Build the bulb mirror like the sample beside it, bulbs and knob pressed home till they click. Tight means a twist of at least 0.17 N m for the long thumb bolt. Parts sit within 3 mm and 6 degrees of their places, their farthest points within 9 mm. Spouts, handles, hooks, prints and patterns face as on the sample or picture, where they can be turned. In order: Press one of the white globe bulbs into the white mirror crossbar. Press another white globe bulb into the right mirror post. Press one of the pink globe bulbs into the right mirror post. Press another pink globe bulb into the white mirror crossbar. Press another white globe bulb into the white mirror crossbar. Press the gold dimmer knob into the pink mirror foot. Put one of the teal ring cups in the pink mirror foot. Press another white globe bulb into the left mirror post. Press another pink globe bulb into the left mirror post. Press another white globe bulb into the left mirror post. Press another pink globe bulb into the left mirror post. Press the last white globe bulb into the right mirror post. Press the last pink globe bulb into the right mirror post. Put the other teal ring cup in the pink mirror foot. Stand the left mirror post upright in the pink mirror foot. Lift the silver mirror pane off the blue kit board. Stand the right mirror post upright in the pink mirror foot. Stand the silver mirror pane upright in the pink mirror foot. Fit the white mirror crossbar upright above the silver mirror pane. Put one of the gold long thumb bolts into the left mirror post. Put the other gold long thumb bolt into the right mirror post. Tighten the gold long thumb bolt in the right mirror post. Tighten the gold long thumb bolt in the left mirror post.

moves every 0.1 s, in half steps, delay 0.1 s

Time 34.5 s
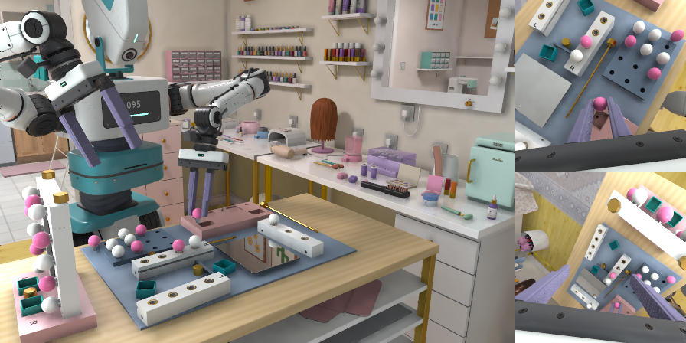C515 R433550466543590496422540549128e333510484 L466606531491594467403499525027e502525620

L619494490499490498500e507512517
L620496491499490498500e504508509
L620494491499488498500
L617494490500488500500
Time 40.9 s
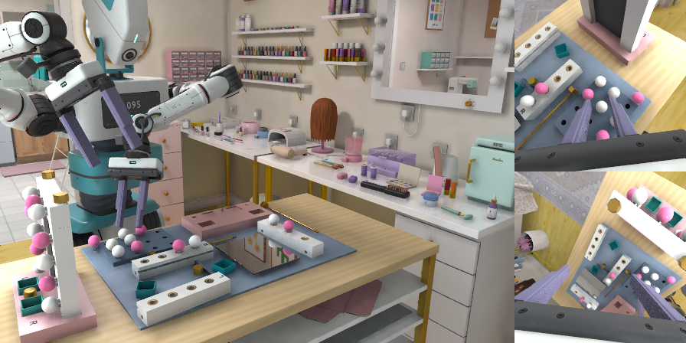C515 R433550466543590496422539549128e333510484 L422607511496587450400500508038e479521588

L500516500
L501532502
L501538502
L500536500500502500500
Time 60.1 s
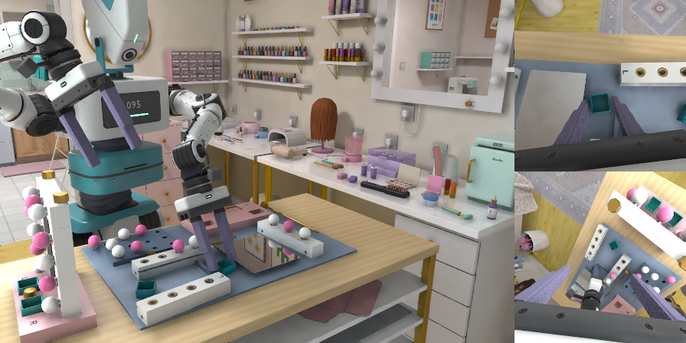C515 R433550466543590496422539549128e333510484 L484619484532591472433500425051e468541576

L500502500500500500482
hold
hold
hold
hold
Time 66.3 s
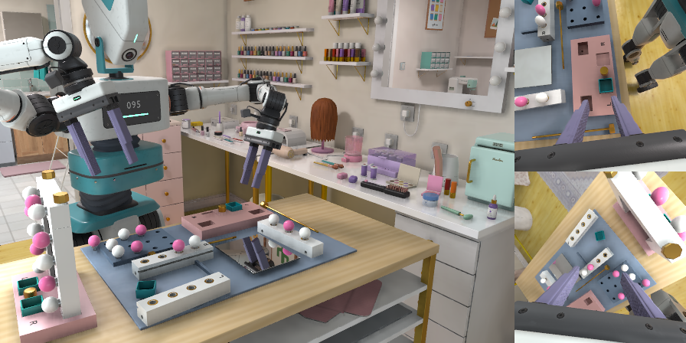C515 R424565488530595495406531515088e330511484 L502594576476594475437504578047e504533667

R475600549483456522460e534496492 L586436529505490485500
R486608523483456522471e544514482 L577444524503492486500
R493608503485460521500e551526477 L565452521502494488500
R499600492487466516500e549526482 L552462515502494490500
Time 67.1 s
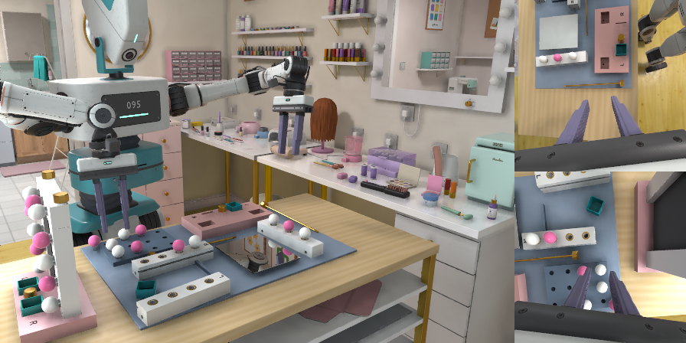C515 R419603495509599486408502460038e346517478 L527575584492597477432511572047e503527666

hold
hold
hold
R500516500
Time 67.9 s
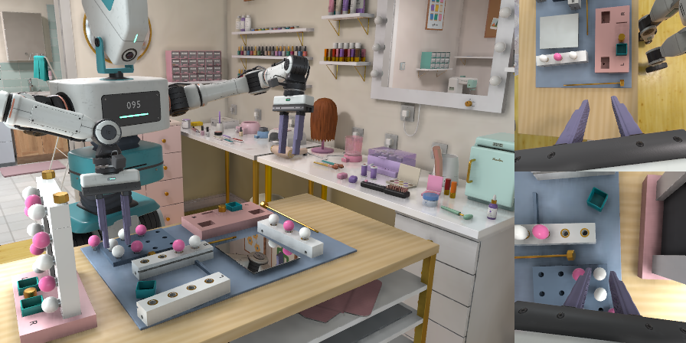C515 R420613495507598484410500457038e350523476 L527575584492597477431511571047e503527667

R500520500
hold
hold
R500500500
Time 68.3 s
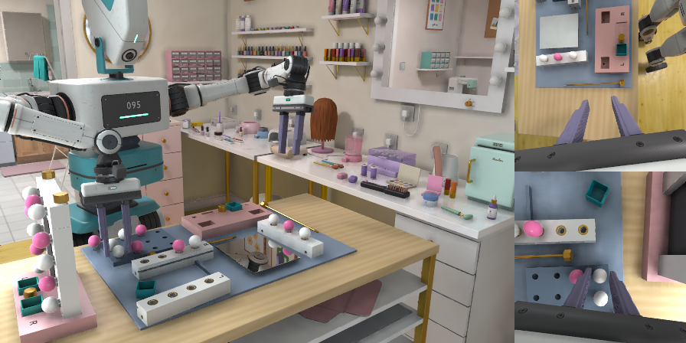C515 R420617495507598484410500457038e351525476 L527575584492597477431511571047e503527667

R500500500502500499462
hold
R500500500500500500500
hold
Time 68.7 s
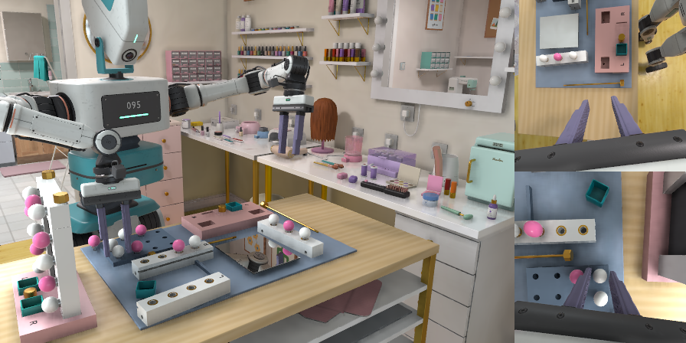C515 R420617495508599485410501457038e350525476 L527575584492597477431511572047e503527666

hold
hold
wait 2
R504474498
R510450494
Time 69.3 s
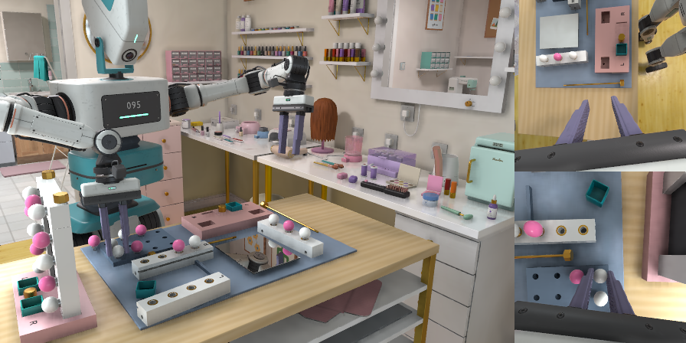C515 R419617495507599485410500457027e350524476 L527575584492597477431511572047e503527666

R538444478
R568450461
R585460449
R593470446e567484511
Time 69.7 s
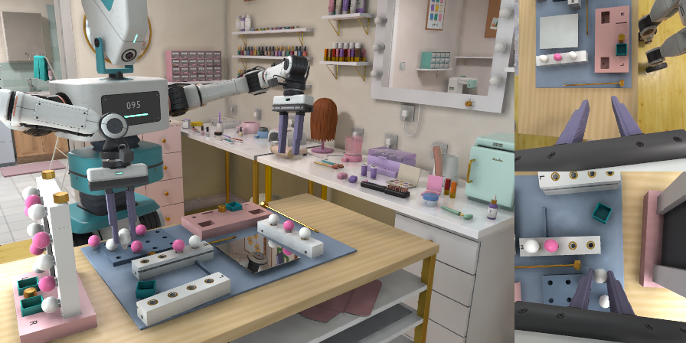C515 R428606490507599485410500457027e354521477 L527575584492597477431511572047e503527666

R595476443
R597484442
R597496442
R597504442
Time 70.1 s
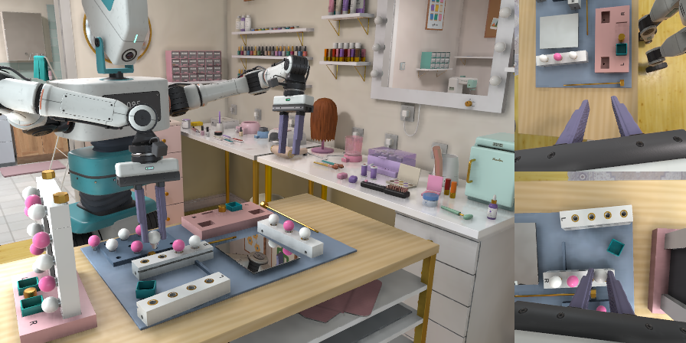C515 R451600475507599486410500457027e375521480 L527575584492597477431511571047e503527667

R594510444
R591514447
R576516453
R560518462
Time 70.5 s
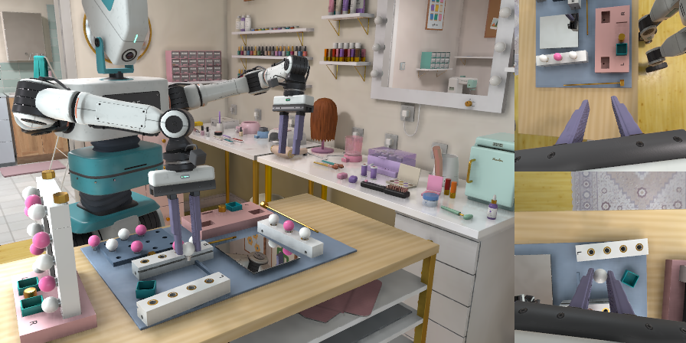C515 R469602465507599486410500457027e391526485 L527575584492597477431511571047e503527667

R538526476
R517532489
R504522494
hold
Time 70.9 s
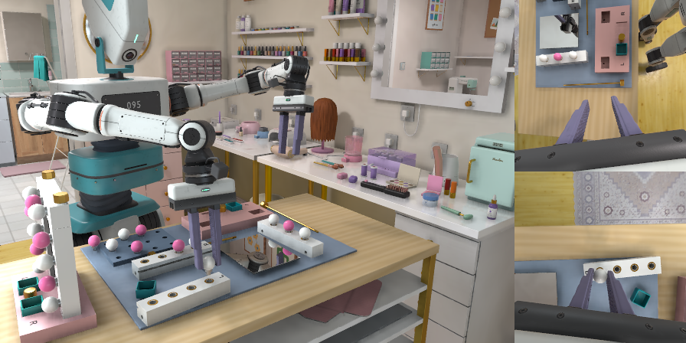C515 R478608459507599485410500457027e401533491 L527575584492597477431511572047e503527666

hold
hold
R500508500
R500516500
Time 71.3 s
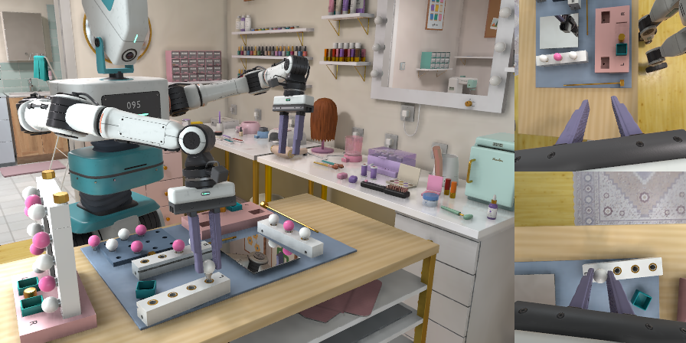C515 R478608459508598485410500457027e401533491 L527575584492597477431511572047e503527666

R502520499
R500518500
R500518500
R500514500
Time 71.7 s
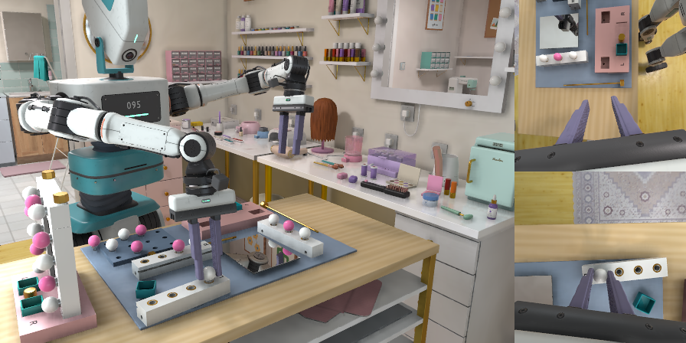C515 R478612459508598484410500457027e402535491 L527575584492597477431511571047e503527666

R500516500
L501502497
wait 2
R500526500
R500536500
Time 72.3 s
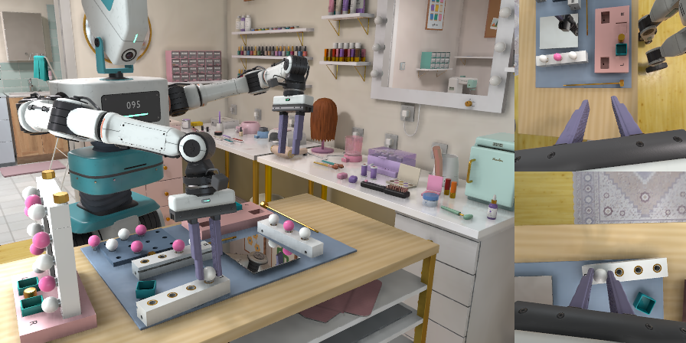C515 R478612459508598484410501457027e402536491 L527575584492597476431512571047e503527666

R498544501
R498550501
R498552501
hold
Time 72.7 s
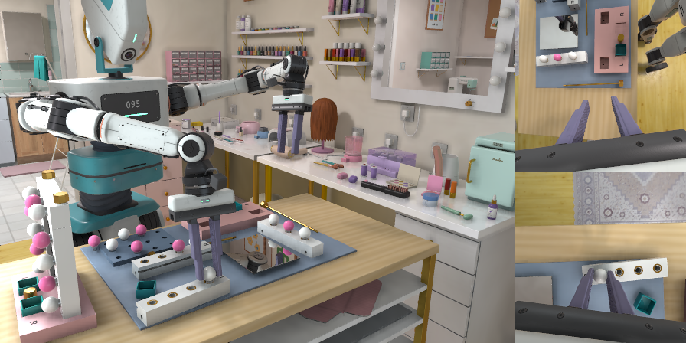C515 R478612459509598483410501457027e402536491 L526575584492597476431512571047e503527666

hold
R498526501
R498506501503500503510
R499500503503500503508
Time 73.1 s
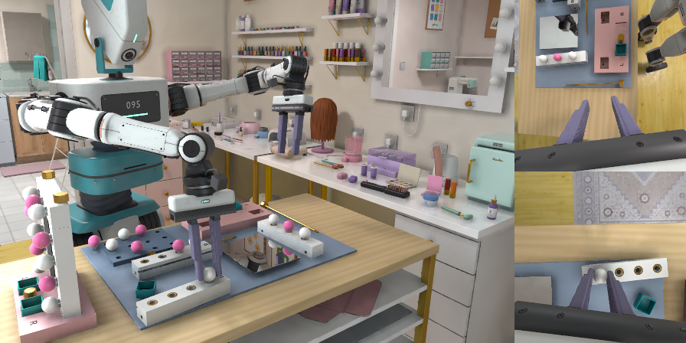C515 R478612459508598484410500457027e402536491 L527576584492597477431511571047e503527667

hold
hold
R500500500
hold
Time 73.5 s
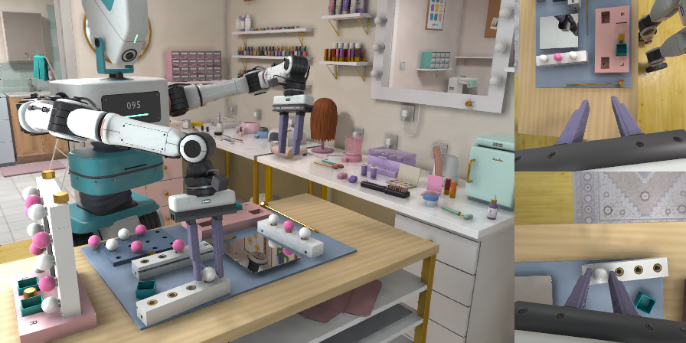C515 R478612459507599485410500457035e402536491 L527575584492597477431511571047e503527666

hold
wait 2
R497474503e493476499
R488450512500504500503
R462452529500512500500
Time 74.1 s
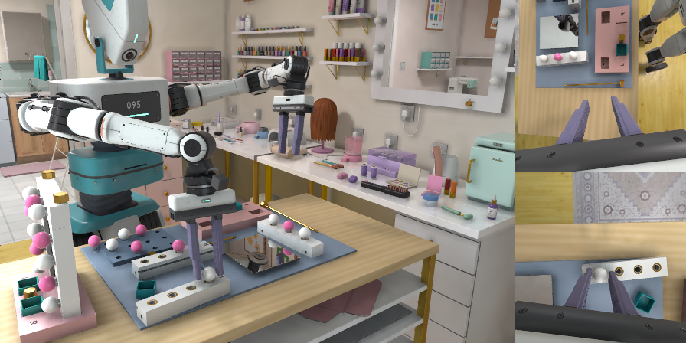C515 R478610459507599485410500457035e402534491 L527575584492597477431511572047e503527666

R440468549500518500500
R425476559500522500500
R414482568500526500500
R410490574501526502500
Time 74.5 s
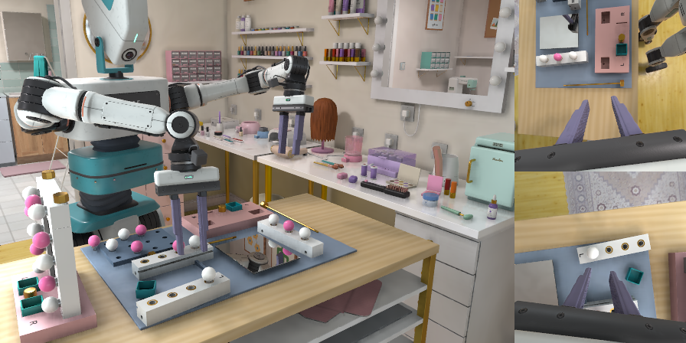C515 R466602469506598483405500469038e388523485 L527575584492597477431511572047e503527667

R410500574503526501500e442470485
R411510574503528501500e450476490
R413518571501528502500e458486492
R423522565501524502500e469494493
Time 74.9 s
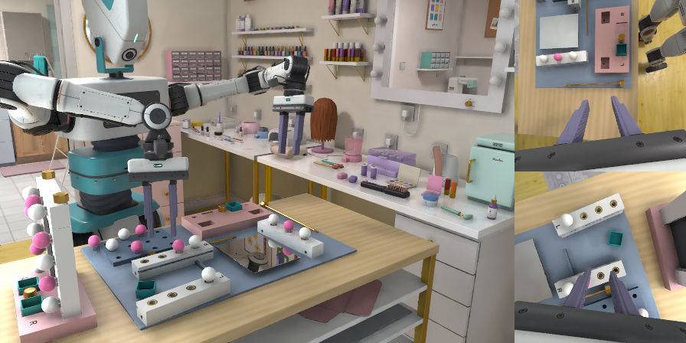C515 R445602488503598482400501491038e372515481 L527575584492597477431511572047e503527667

R432522556503520501500e476496495
R445520545503516501500
R458516535501514502500
R474510522
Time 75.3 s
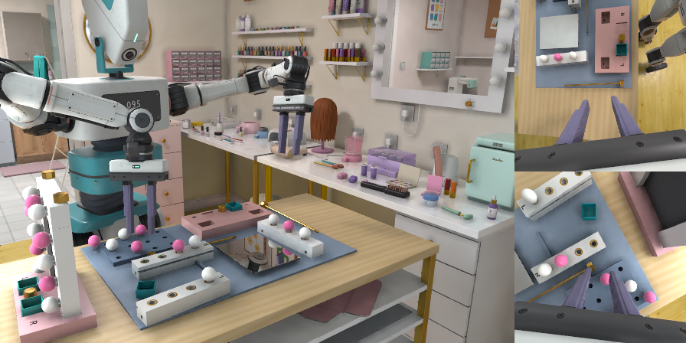C515 R432606499500598482400501504038e368515480 L527575584492597477431511572047e503527666

R490502508501502502500
R498500501
hold
hold
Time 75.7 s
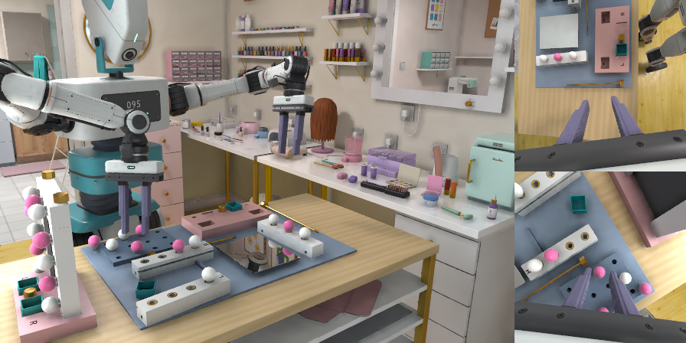C515 R429607502499598482400500508038e367515480 L527575584492597477431511572047e503527667

R502512499
R503528501
R501538502
R500538500
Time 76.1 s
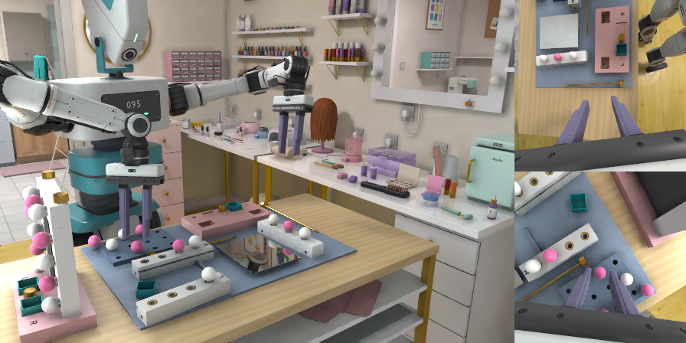C515 R429610502499598482400500508038e369516479 L527575584492597477431511571047e503527667

R500532500
R500522500
R500514500
hold
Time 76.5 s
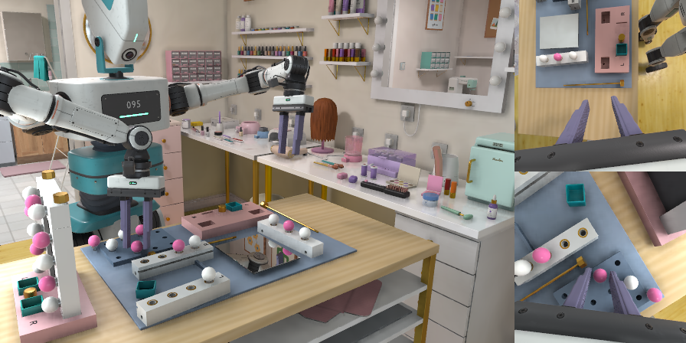C515 R429617502498598483400500508038e371520479 L527575584492597477431511571047e503527667

hold
R500498500500500500462
hold
R500500500
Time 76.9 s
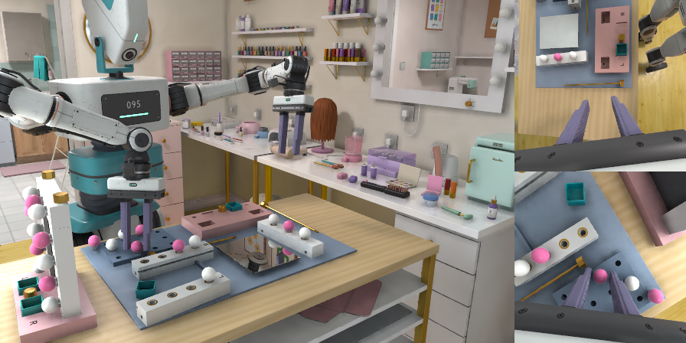C515 R429617502499598482400500508035e371520479 L527575584492597477431511571047e503527667

hold
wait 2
R502476499
R508452492
R524444470e492474508
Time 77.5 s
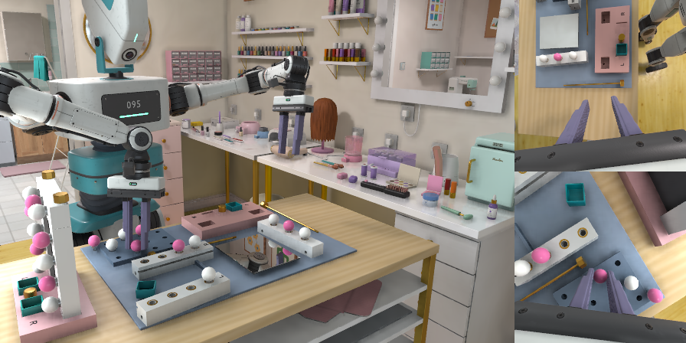C515 R429615502499598482400500508027e370519479 L527575584492597477431511572047e503527667

R547450446e503482507
R560458432e516494506
R565468423e525500507
R568476420e536506509
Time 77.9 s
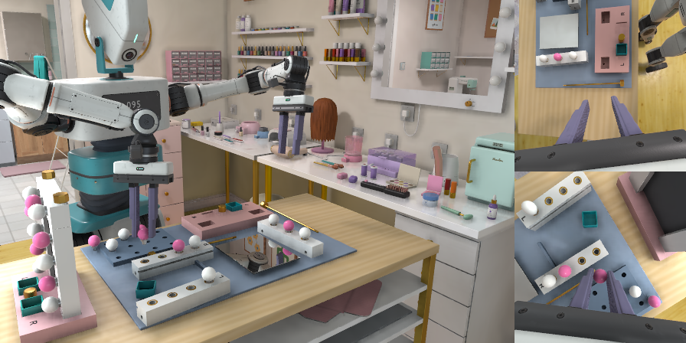C515 R438604491498599483400500508027e371516480 L527575584492597477431511571047e503527667

R570484419e546512511
R572496418e551520513
R572504418e559528517
R568510420e563532521
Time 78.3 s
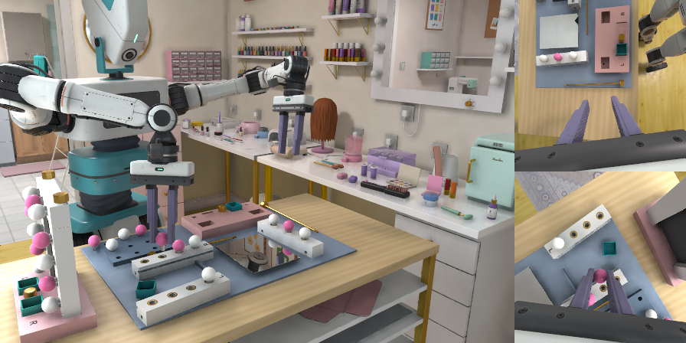C515 R453600473498599484400499508027e381519483 L527575584492597477431512571047e503527667

R563514426
R555518438
R544520449
R526526470
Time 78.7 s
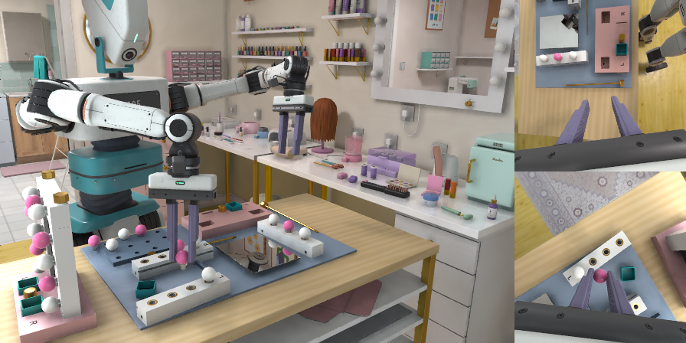C515 R466603456498599484400499508027e396527488 L527575584492597477431511571047e503527667

R510530487
R503520497
hold
hold
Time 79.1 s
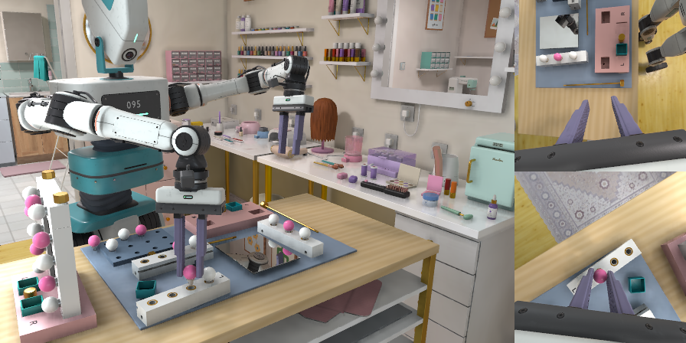C515 R470608452499598483400500508027e401533491 L527575584492597477431511572047e503527667

hold
R499508498
R498516496
R499520498
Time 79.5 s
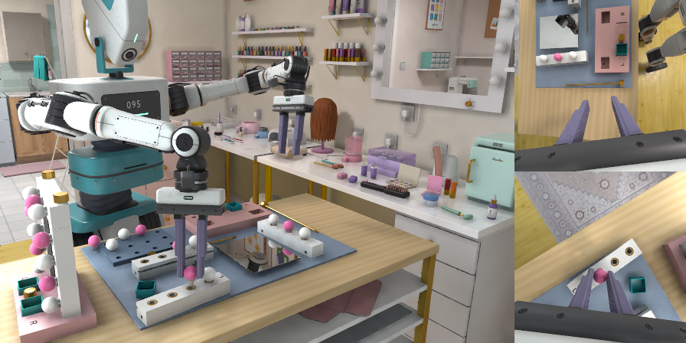C515 R470609452499598483400500508027e401533491 L527575584492597477431511571047e503527667

R500518500
R500518500
R500516500
R500516500
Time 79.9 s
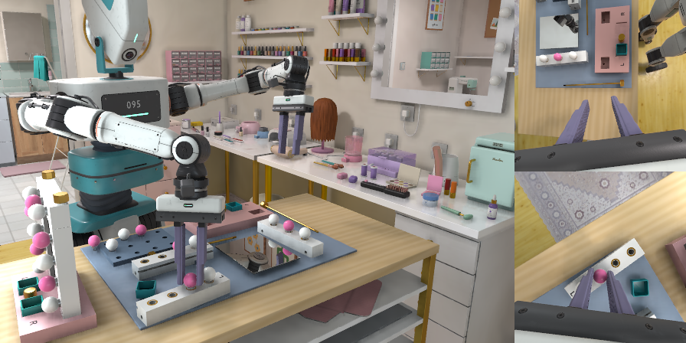C515 R470612452499598482400500508027e401535491 L527575584492597477431511571047e503527667

hold
hold
R500528500
R500538500
R500546500
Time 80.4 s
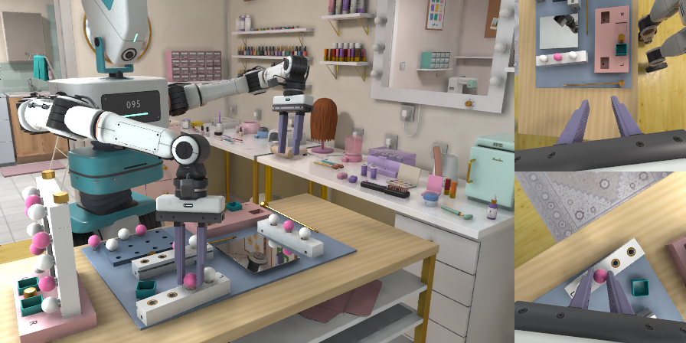C515 R470612452499598482400500508027e402535491 L527575584492597476431512571047e503527667

R500552500
R498554501
hold
hold
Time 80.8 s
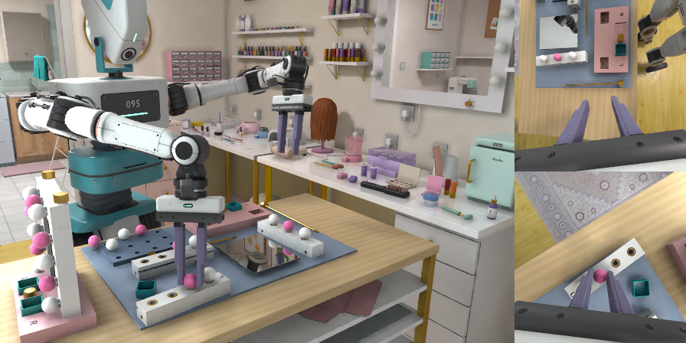C515 R470612452499598481400501508027e402536491 L526575585492597476431512571047e503527667

R500526500
R500506500505498502510
R500500500503500501508
hold
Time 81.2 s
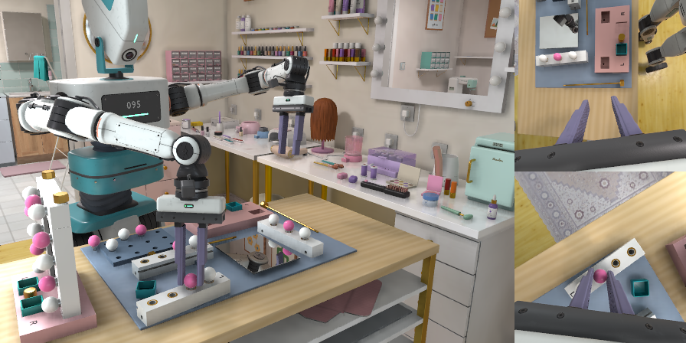C515 R470612452498598482400500508027e402535491 L527576584492597477431511571047e503527666

hold
hold
hold
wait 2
R495476504
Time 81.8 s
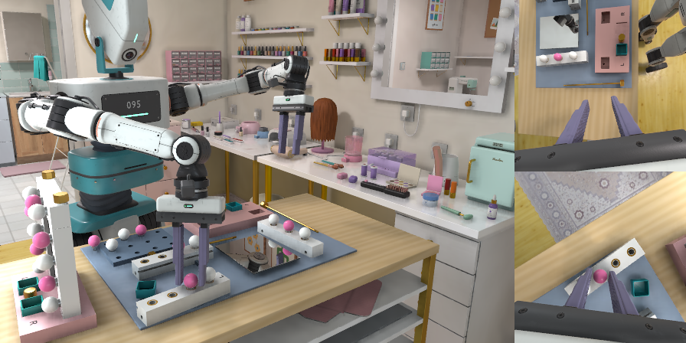C515 R470612452498598482400500508035e402535491 L527575584492597477431511572047e503527666

R488454512500500500503
R467462529
R447486546
R432498556e424460464
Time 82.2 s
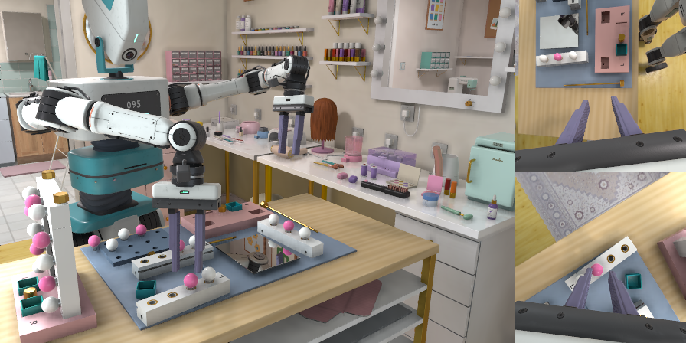C515 R466606455499598482400500508035e395529488 L527575584492597477431511572047e503527667

R422502567e422462469
R416502574503500501500e422470474
R414502575e427474481
R412504575
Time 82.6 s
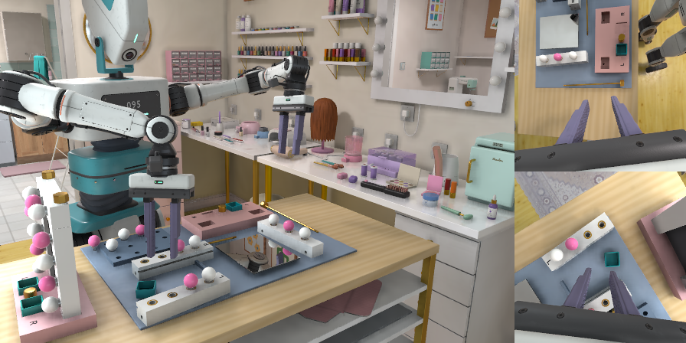C515 R450605470499598482400501508038e378521481 L527575584492597477431511572047e503527666

R412504575
R414506575
R416506574
R423504569e455494495
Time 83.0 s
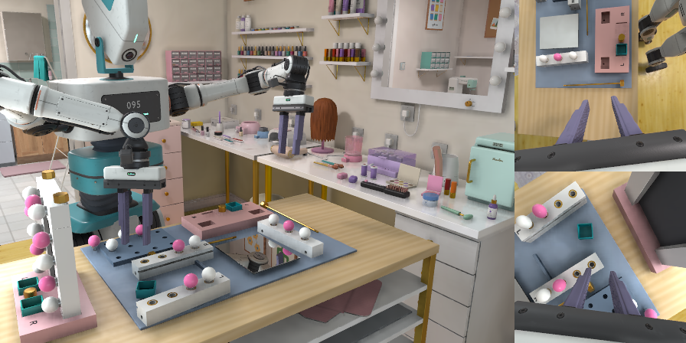C515 R431606487499598482400501508038e363517478 L527575584492597477431511572047e503527666

R432502561e464494498
R443502550e474494500
R455504538e483494501
R470502526
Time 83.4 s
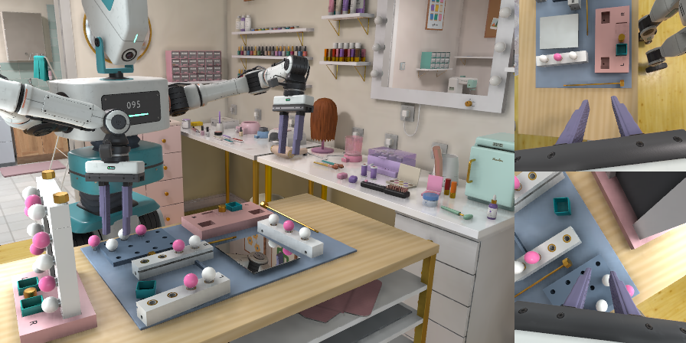C515 R417606501499598482400501508038e355516478 L527575584492597477431511572047e503527666

R486500512
hold
hold
R502518499
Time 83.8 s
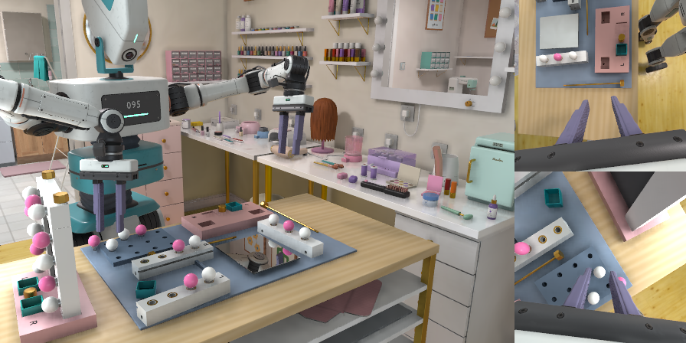C515 R412607505499598483400500508038e353516478 L527575584492597477431511572047e503527666

R500534500
R500538500
R500536500
R500530500
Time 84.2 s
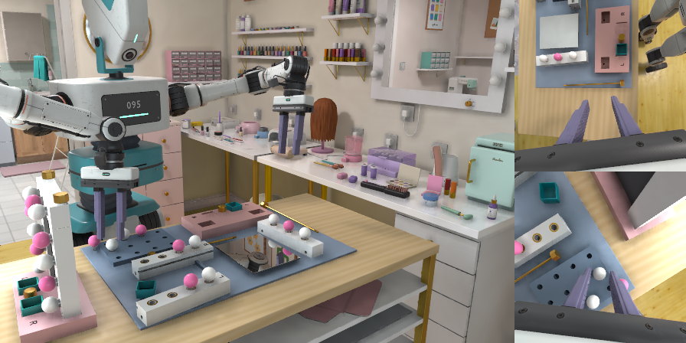C515 R412613505498599483400500508038e356519477 L527575584492597477431511572047e503527667

R502520499
R502510499
hold
hold
